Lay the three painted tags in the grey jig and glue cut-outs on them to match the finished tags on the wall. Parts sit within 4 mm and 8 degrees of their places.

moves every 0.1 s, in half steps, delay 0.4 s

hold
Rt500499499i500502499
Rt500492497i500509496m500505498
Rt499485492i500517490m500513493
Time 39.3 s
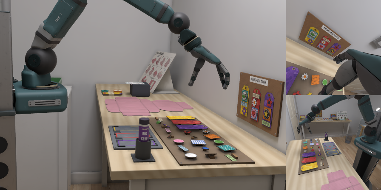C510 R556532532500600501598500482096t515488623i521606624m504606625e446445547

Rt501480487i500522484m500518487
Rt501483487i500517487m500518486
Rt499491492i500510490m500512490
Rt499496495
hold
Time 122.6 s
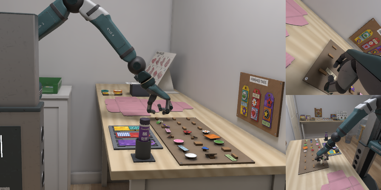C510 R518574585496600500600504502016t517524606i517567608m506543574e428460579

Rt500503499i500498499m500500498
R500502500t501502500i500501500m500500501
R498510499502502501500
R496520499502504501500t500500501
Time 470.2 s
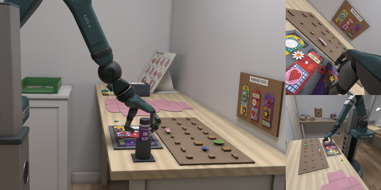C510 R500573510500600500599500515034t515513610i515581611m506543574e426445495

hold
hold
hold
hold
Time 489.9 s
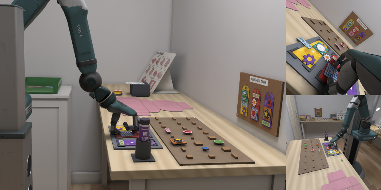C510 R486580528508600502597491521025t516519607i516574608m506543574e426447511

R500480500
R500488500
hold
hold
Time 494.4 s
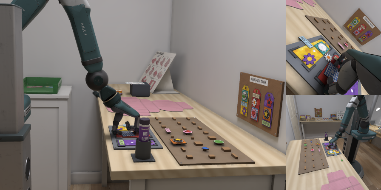C510 R487581528500600500597500525025t516519606i516575607m506544569e427447509

R503460531500492500500
R505472560500486500500
R506484586500480500500
R508494599500478500500
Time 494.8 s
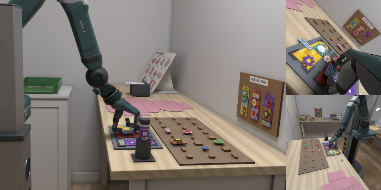C510 R487578529500600500597500526025t516519606i516575608m506544566e425446508

R507500605500478500500
R507500607500478500500
R506500609500480500500
R504500608502482501500
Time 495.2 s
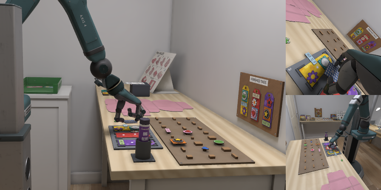C510 R488572543500600500593500537025t516519606i516575608m506544566e420444511

R505500605502482501500
R505500600501484498500
R504500585501486498500
R502500563500490500500
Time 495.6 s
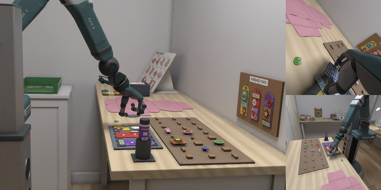C510 R490572565500600499586500551025t516519606i516575608m506544566e422447520

R500500539
R497500518
R498500506503500499500
hold
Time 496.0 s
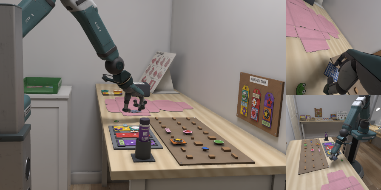C510 R491572585500600499579500561025t516519606i516575608m506544566e424452529

hold
R498516499
R498530499
R500536500
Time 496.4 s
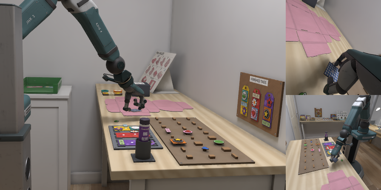C510 R491572588500600500579500562025t516519606i516575608m506544566e425454531

R500536500
R498528499
R498520499
R501514498
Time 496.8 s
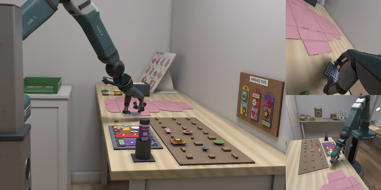C510 R491577588500600500579500562025t516519606i516575608m506544566e426455532

R501508498t500502500
R500504500t500501500i500499500
Rt500499500i500501500
Rt499497501i500504501
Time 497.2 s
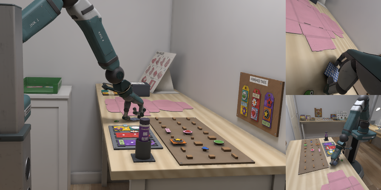C510 R491582588500600500579500562025t516519606i516575608m506544566e429459535

Rt499495504i499505504
Rt499496503
Rt500497502i499504503
Rt500497501i499504502
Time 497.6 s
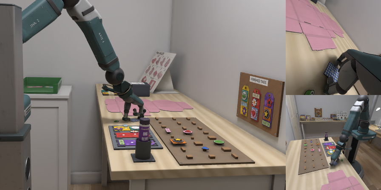C510 R491583588500600500579500562026t516519606i516576608m506544566e429459535

hold
Ri499505502
Rt500498501
Ri499505501
Ri499506501
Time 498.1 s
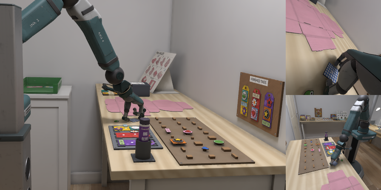C510 R491582588501600501579499562032t515514609i515579611m506544566e429459535

R501506498
R501500498
R501488498t500499501
R500468496i500502501
R500452487499502502500t501505496i501493496m500500508
R504460461499506502500
R508476433497512501500i502493497
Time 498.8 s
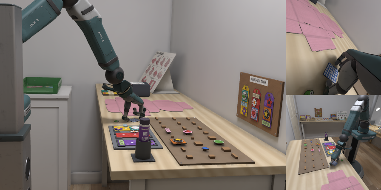C510 R491582588501600500579499562035t515513610i515583611m506544566e429459535

R510490410497516503500t500502499i500498499
R513500398499520504500i500498499m500500499
R513506392499522504500t500501500i500498500m499500500
R514508390497522503500i500498499m500500499
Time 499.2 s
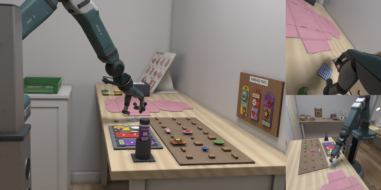C510 R491574584500600500580500560029t516517608i516579609m506543572e426453530

R514506388497522503500t500503499i500497499m500500497
R514506390497522503500t500501500i500499500m500500501
R514506394499522504500
R514506401499522504500m500500502
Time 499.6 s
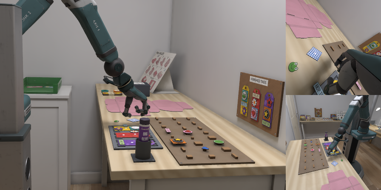C510 R493574563497600499588503548026t516519607i516576608m506543574e425449521

R511504421499518502500
R509504441499512502500
R506502468
hold
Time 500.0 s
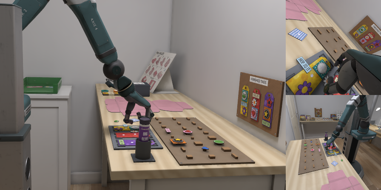C510 R496575540495600499595505532024t516520606i516574607m506543574e426447512

R500500496500500500500
hold
R501500498
hold
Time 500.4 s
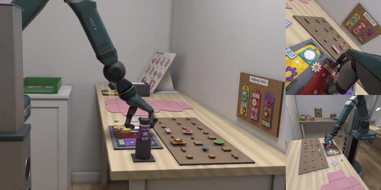C510 R497576528493600499597507523024t516520606i516574608m506543574e427447508

B504500500
B517500500
B533500500
B543500500
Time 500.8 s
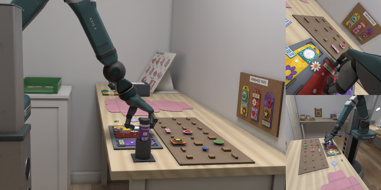C510 R497576528493600498597507523024t516520606i516574608m506543574e427447507

B543500500
B535500500
B520500500
hold
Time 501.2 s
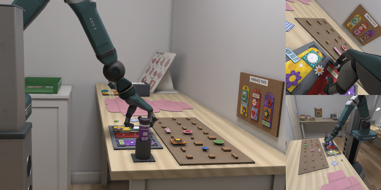C510 R496576534493600499597507523024t516520606i516574608m506543574e426447514

hold
hold
hold
hold
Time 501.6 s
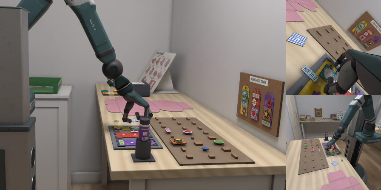C510 R494576550493600498597507523024t516520606i516574608m506543574e424447529

hold
R497506501
R497512501
hold
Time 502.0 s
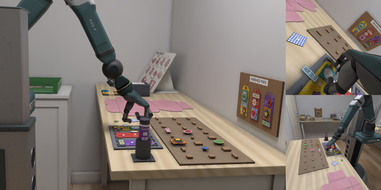C510 R494576549493600498597507523024t516520606i516574608m506543574e424447529

R500502500
hold
hold
R500508500
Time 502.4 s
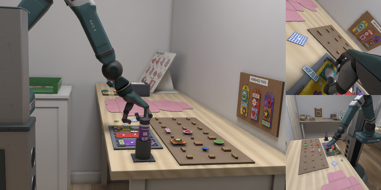C510 R494577549493600498597507523024t516520606i516574608m506543574e425448529

R500514500
R500512500
R500508500
R496504499
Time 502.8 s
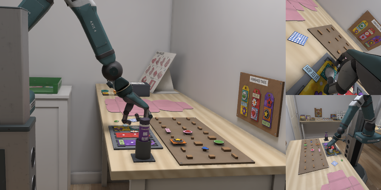C510 R494578549493600498597507523024t516520606i516574608m506543574e425448529

R494502500
R492500499
R492498499
R496496499
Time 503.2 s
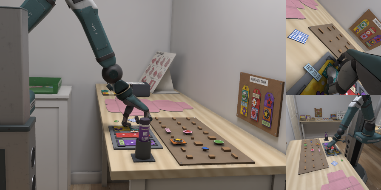C510 R494580549493600498597507523024t516520606i516574608m506543574e427449530

R500492500
R502482501
R500476500
R500482500
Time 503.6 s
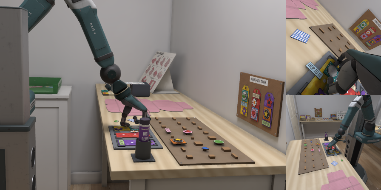C510 R492580549493600499597507523024t516520606i516574608m506543574e426449530

hold
hold
hold
R502512501
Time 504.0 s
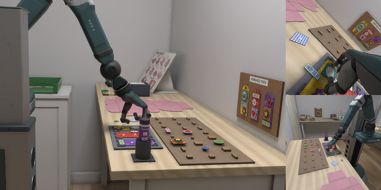C510 R492576549493600499597507523024t516520606i516574608m506543574e423447529

R506524500
R504522500
R500512500
R496506500
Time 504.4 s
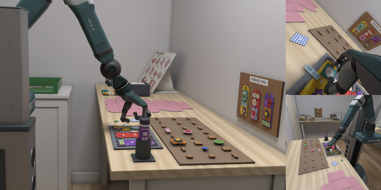C510 R492576549493600499597507523024t516520606i516574608m506543574e423447529

R494502500
R492500499
R490500498
hold
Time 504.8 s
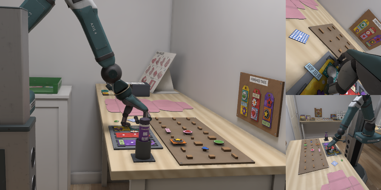C510 R493580549493600499597507523024t516520606i516574608m506543574e426449530

hold
hold
R503496499
R504490500
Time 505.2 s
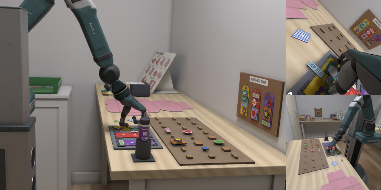C510 R491580549493600499597507523024t516520606i516574608m506543574e426449530

R504476501
R502468501
R500476500
hold
hold
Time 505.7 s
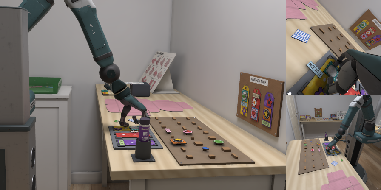C510 R492579549493600499597507523024t516520606i516574608m506543574e425448530

hold
R500496500500498496500t500498500i500502500
R502494501501498492500
R504494501502500490500t500498500
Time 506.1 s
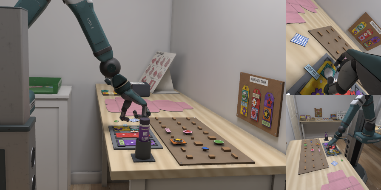C510 R492575549493600499597507523024t516520606i516574608m506543574e422446529

R504494500501500492500
R503496499501500496500
R500498500
hold
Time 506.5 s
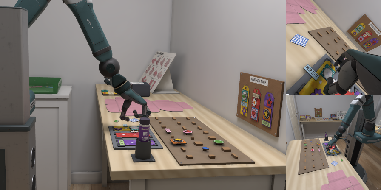C510 R492574549496600499597504524026t516519607i516576608m506543574e421445529

hold
R500518500
R500536500
R502536501
R500524500501500498500
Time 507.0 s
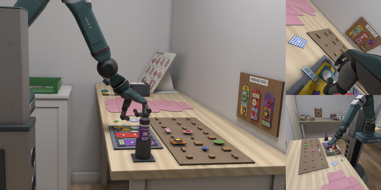C510 R493573549500600500597500524027t516518607i516576608m506543574e421445528

R498514499
R500510500
hold
hold
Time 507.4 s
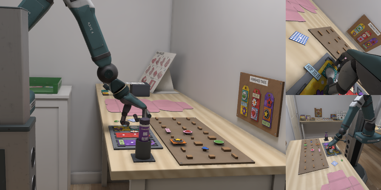C510 R493579549500600500597500524027t516518607i516576608m506543574e425448530

Rt501505500i501495500
hold
Ri500495500
Rt500501499i500498499
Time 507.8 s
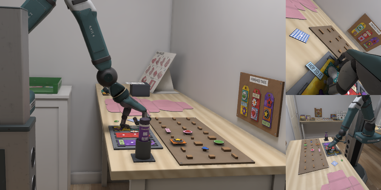C510 R493581549500600500597500523027t516518607i516576608m506543574e427450530

Rt499502499i500497499m500500497
hold
Rt500503499m500500497
Rm500500497
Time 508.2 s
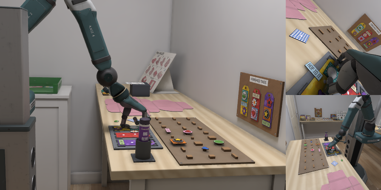C510 R493581549501600500597500523025t517519607i517574608m506543574e427450530

hold
Ri501496499m500500497
R500492500
R497482501
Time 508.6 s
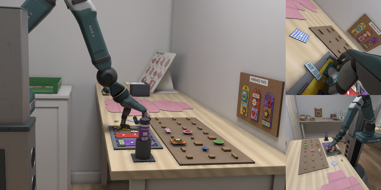C510 R493581549500600500597500524025t516519607i516574608m506544571e427450530

R493468506500498500500m500501498
R484458515500496500500
R462466539500488500500
R441482561499482502500
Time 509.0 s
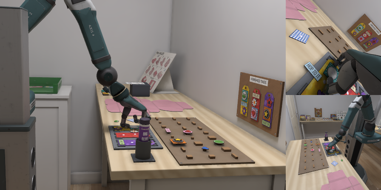C510 R493580549501600500597500524025t517519607i517574608m506544568e427449530

R432496573499478502500
R432500573500476500500
R443500560500480500500
R460500545502486501500
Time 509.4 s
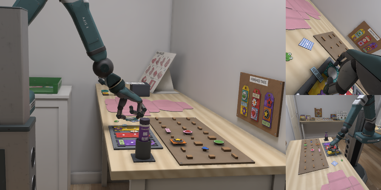C510 R487573555501600500595499530026t517519607i517574608m506545566e419444530

R477502526
hold
hold
hold
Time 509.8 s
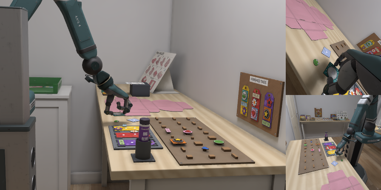C510 R474572568501600499590500544026t517519607i517574608m506545566e413442534

R499500502
hold
R499508502
R499522502
R502532501
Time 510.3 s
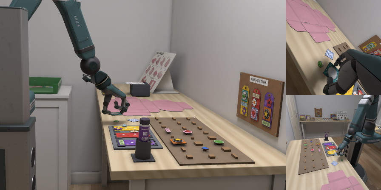C510 R472573570500600500589500545026t517519607i517574608m506545566e412442536

R502536501
R500532500
R498524499
R500516500
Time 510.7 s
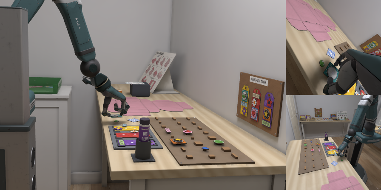C510 R472576571500600500589500545026t517519607i517574608m506545566e414443537

R500510500
R500506500t500502499i500498499
Rt500501500i500500501
Rt499499500i500501500
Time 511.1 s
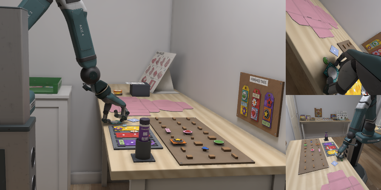C510 R472582571500600500589500545026t517519607i517574608m506545566e419447540

R500502500
hold
Rt501500500
Rt501500500
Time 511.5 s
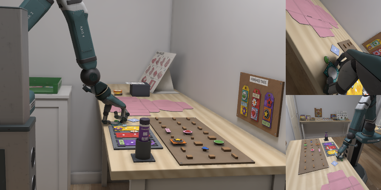C510 R472583571500600500589500545026t517519607i517575608m506545566e421448540

hold
hold
Rt499496503i499506503
Ri499507503
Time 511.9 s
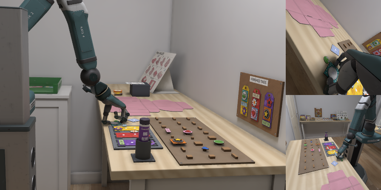C510 R472583571500600500589500545027t516518607i517575608m506545566e421448540

Rt499496503i499508503
Rt499496502i499506502
R498502499
R498496499
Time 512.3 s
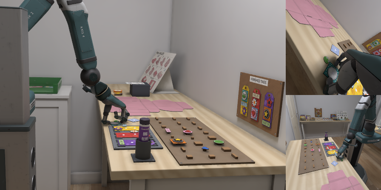C510 R472583571500600500589499545029t516517608i517577609m506545566e421448540

R500486500t500497501
R500474500t500499500i500499500m500500502
R498474499t500501499i500497499m500499505
Rm500500505
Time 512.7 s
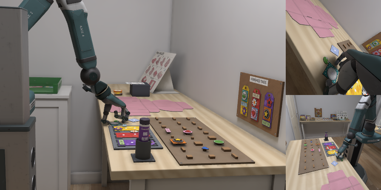C510 R472582571500600500589500545035t515514610i516582611m506545566e420447540

R502496501m500499505
Ri500499500
R500500500m500500503
R499506497t500500501i500498500
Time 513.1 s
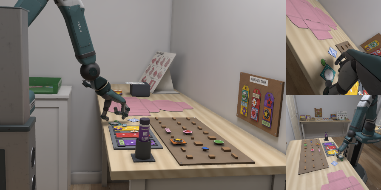C510 R472578571500600500589500545035t515513610i515582611m506544569e416445538

R500516496t500503500i500496499m500500499
R500520496t500500501i500499500m500500501
R501518498t500503500i500498500m500500499
R500514500i500499500m500500497
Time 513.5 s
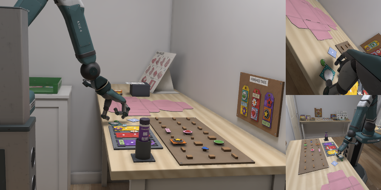C510 R472578571500600500589500545033t515513609i515580610m506544574e416444538

R500510500t500502499
R502506501m500500497
R507504503m500500497
R511502504i500499499m500500497
